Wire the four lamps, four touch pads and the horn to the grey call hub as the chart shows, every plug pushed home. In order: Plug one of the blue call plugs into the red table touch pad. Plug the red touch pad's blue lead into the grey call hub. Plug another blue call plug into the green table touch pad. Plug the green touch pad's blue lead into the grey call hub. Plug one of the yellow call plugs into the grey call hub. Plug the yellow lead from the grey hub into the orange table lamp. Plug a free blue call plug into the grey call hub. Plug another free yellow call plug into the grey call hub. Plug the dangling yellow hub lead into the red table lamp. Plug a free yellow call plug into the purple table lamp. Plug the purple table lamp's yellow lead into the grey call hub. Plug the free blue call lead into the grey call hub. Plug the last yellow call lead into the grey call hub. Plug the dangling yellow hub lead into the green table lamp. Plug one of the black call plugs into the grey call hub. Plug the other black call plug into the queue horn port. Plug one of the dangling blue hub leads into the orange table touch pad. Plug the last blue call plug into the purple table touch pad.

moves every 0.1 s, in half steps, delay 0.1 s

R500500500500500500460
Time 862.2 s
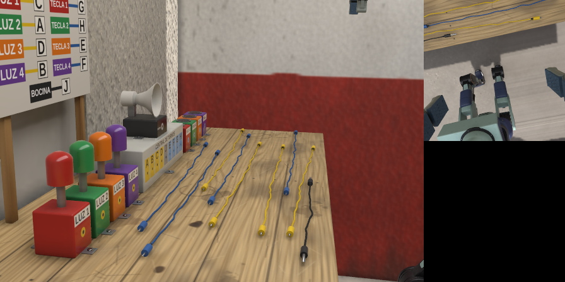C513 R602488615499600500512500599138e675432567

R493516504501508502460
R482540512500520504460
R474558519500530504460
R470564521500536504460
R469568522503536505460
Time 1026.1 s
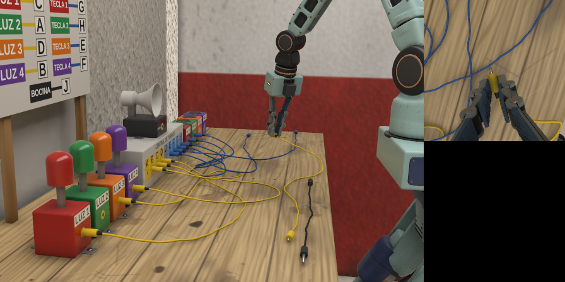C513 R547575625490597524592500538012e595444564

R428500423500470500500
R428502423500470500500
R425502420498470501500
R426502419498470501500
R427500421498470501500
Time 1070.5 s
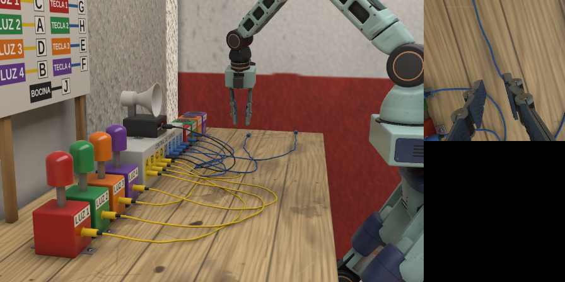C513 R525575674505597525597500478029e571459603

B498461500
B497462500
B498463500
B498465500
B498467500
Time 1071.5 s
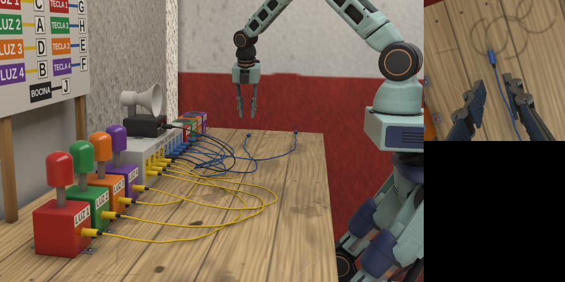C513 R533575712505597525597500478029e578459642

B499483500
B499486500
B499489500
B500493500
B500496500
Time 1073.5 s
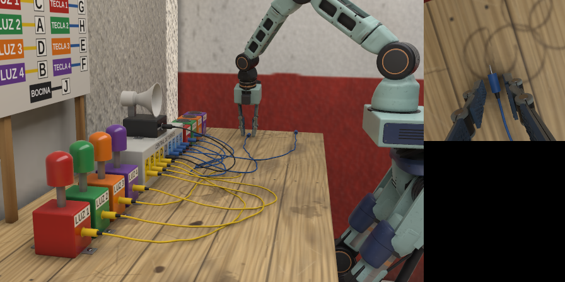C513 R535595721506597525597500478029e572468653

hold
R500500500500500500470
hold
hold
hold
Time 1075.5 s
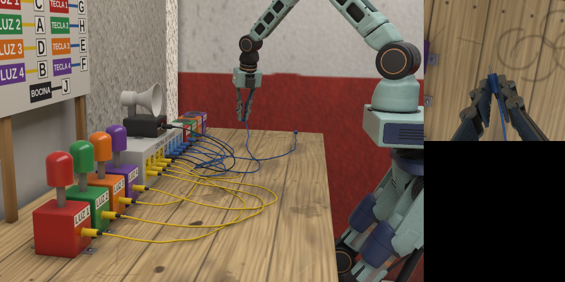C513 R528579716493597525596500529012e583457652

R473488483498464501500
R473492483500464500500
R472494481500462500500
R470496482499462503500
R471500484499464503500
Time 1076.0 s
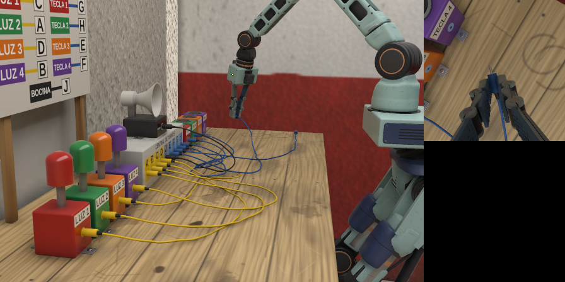C513 R520576711484597520578500563012e588456656

R471502484500464500500
R470504482500462500500
R473508483498462501500
R473510483499462503500
R471510484501464502500
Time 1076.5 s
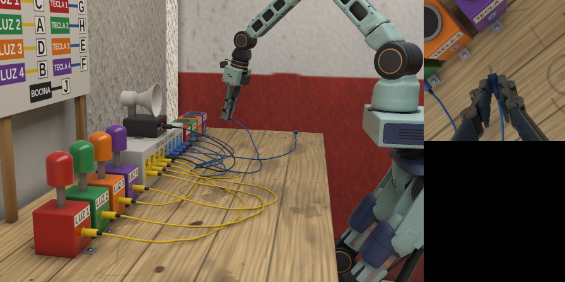C513 R513577707478597514554500584012e589458660

R471512484500464500500
R471516489500462500500
R474522494499464503500e500532537
R474534498499474503500e494538535
R476542502500484500500e483540527
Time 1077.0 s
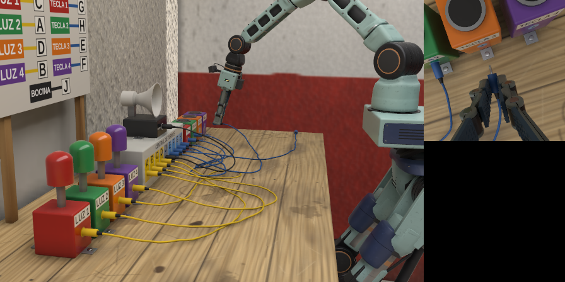C513 R505583704474597505522500598012e588466669

R471532505500492500500
R469516506
R481504503
R493502499
hold
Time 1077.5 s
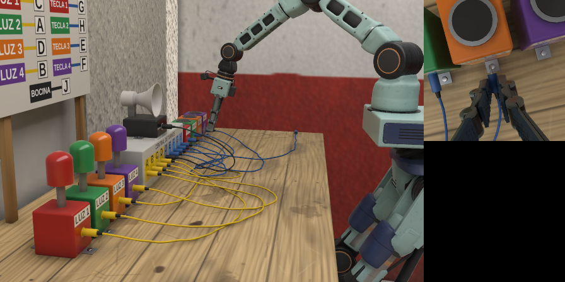C513 R499588705474597504518500598012e584472672

hold
R497500504500498500500
R491500505500496500500
R487500505500496500500
R486500503
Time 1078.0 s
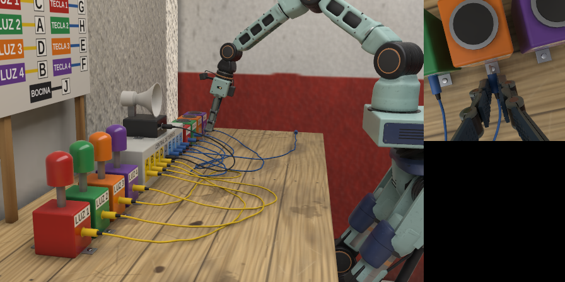C513 R497588706474597504516500599012e583474672

R483500502
R480498504
R473498505
R472498506
R475498505
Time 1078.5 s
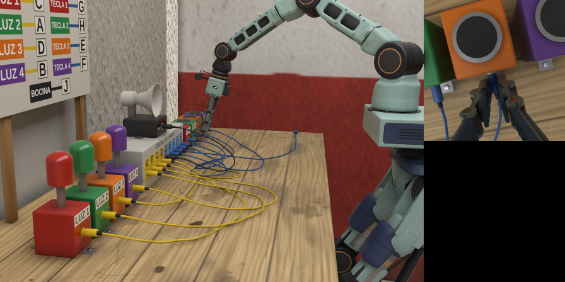C513 R494588706476597503516501599012e580477672

hold
R492498502
R498498501
R502498499
R502498499
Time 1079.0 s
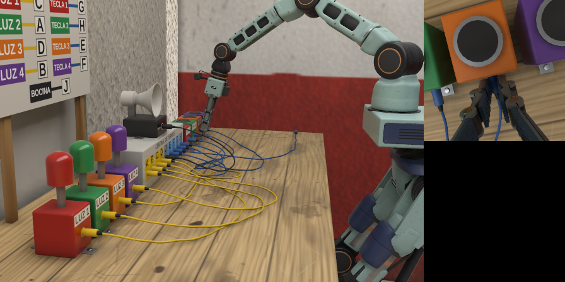C513 R493588706475597504516500599012e580477672

R502498499
hold
hold
R502498499500500500517
hold
hold
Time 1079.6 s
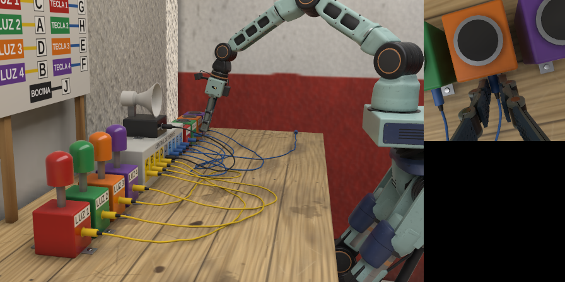C513 R494588706474597504516500599025e581476672

hold
R506486499
R515460499
R529442495500508500500
R544440492500522500500
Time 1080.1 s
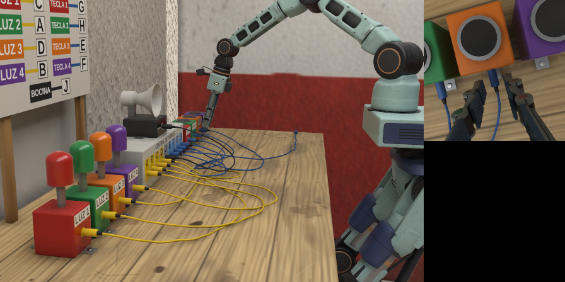C513 R497581706474597505518500598029e584470670

R558454498499534498500
R568468508499538498500
R574482519499538498500
R575492525501536497500
R572498527499536498500
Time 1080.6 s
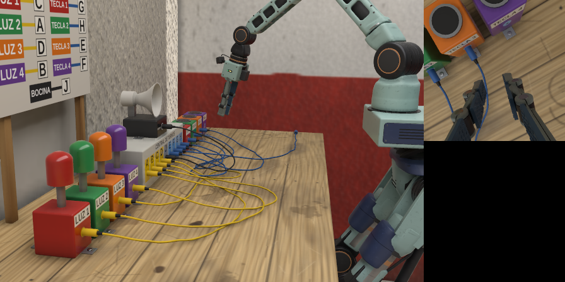C513 R515573708477596513550500587029e593456662

R570502528499538498500
R572502531499538498500
R572504531500536500500
R573504533502536499500
R572502531501536497500
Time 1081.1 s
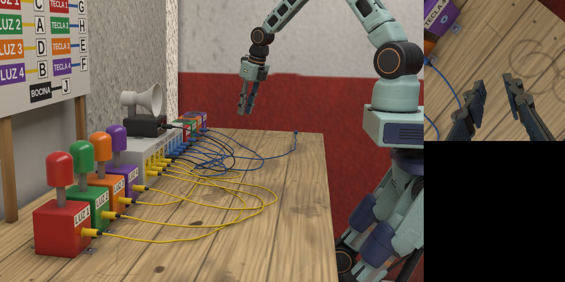C513 R535573717482596520576501565029e598451658

R571502530499538498500
R572502531499538498500
R570502532499536498500
R572504531501538497500
R573504533502538499500e512496500
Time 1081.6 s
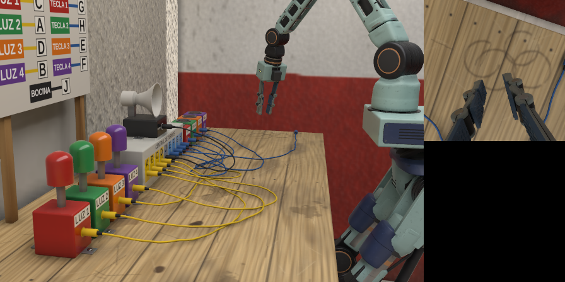C513 R554574725491597524594500534029e601448656

R569504531500536500500
R573506533499538498500
R570510532499538498500
R567518532502536499500
R565526528502536499500
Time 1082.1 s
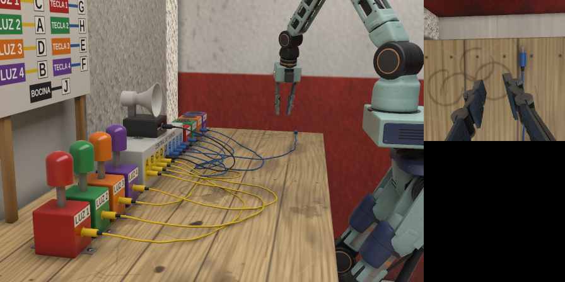C513 R573576734499597526600501500029e603449659

R556534524499532498500
R546536521499522498500
R528526514502512499500
R515512506
hold
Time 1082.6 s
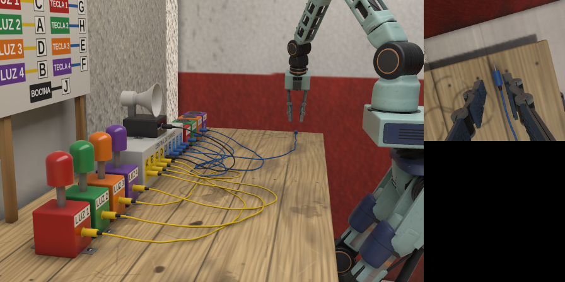C513 R583584738505597526598500482029e601453663

R500500500500500500500
hold
R500510500
R500530500
R500544500
R500544500
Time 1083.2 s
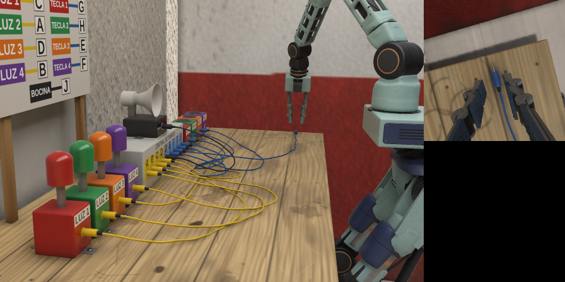C513 R583588738505597525598500482030e599456666

R502536499
R502528499
R500516500
hold
hold
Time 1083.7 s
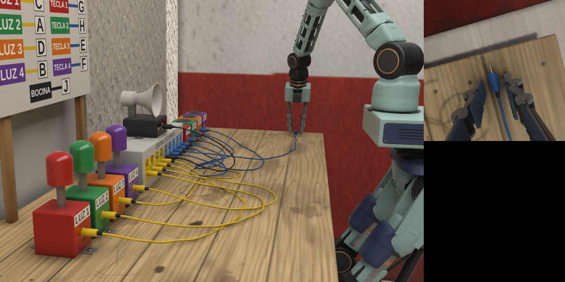C513 R584595738505597526598500482030e597459669

R500500500500500500470
hold
hold
hold
hold
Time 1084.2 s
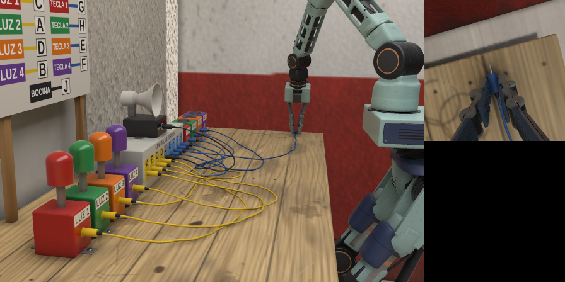C513 R584595738505597526598500482013e597459669

hold
hold
hold
R496476500500496500500
R489452497500492500500
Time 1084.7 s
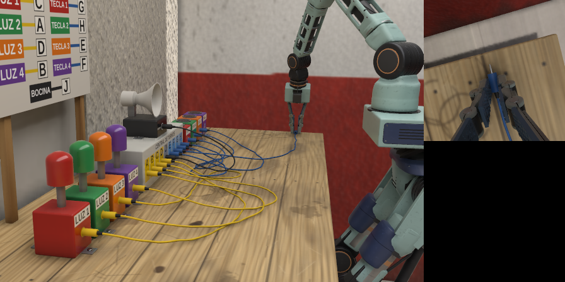C513 R583594739504597526599500483012e598458668

R477442495500480500500
R462446493500468500500
R452448492500462500500
R447456490500462500500
R441468489498460501500
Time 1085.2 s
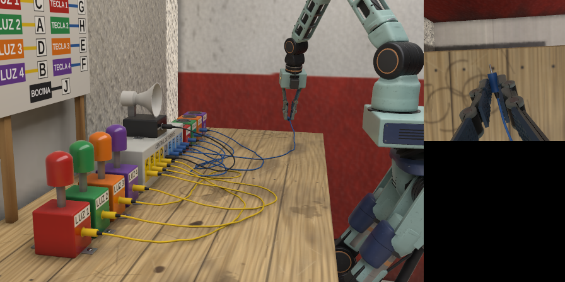C513 R573579736497596526599500511012e604451662

R437478489498460501500
R432486489500462500500
R432492487500462500500
R429498487501460502500
R430500488499460503500
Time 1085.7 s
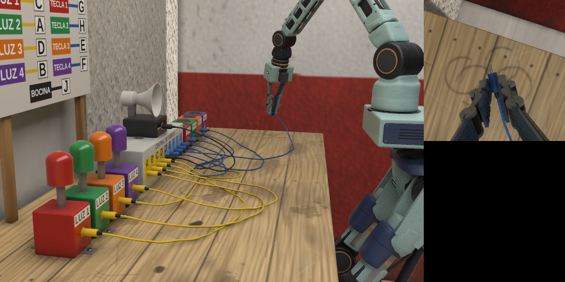C513 R557576733490597523590499543012e604451663

R432502487499460503500e500518525
R430504488501460502500e497520524
R430504488501462502500e493522524
R432502487500462500500
R432504487500462500500
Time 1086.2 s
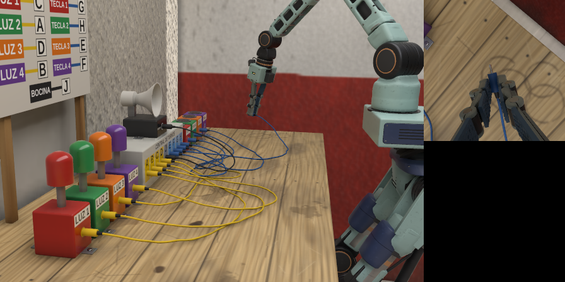C513 R538576730481597518569500573012e602456669

R430504488499460503500
R430506488499460503500
R432508489501462502500
R431514490501462502500
R434522493501464502500
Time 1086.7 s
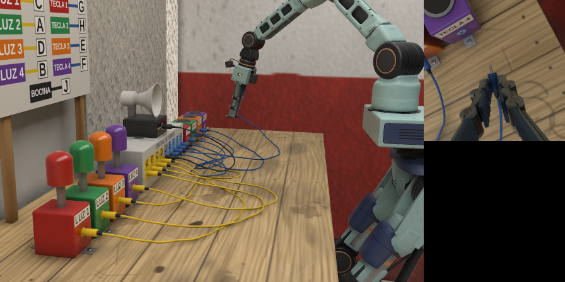C513 R519578727476597510537500593012e598465675

R443538497501470502500
R455548502501480502500
R459538504501490502500
R466520505
R480506504500500500500
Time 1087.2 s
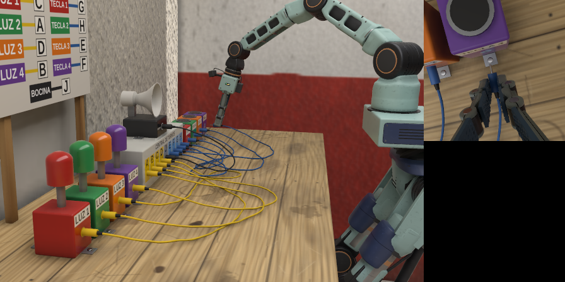C513 R505588726475597505518500598012e588480681

hold
R500500500
hold
hold
hold
R495500503500496500500
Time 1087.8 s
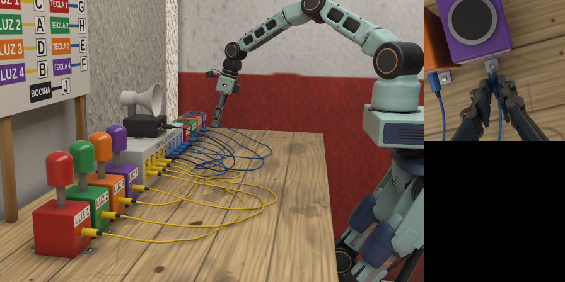C513 R504588727475597505518500598012e587481681

R490500503500492500500
R486500503499494498500
R484498504
R481500503
R480500504
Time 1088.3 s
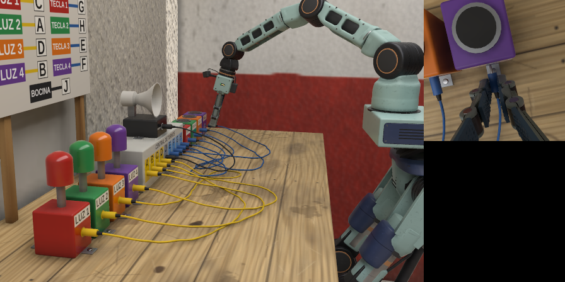C513 R501588728476597503514501599012e585486681

R475500505
R473498505
R475498505
R479498503
R491498500
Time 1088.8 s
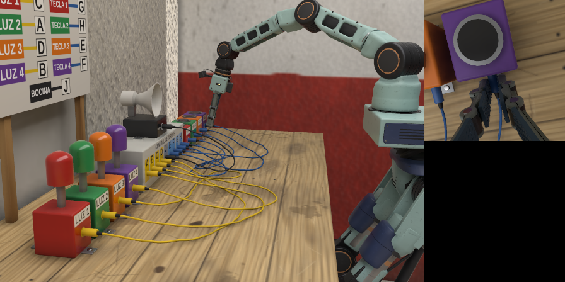C513 R498588728478597502514501599012e582489681

R497500499
R502500499
R502500499
R502498499
hold
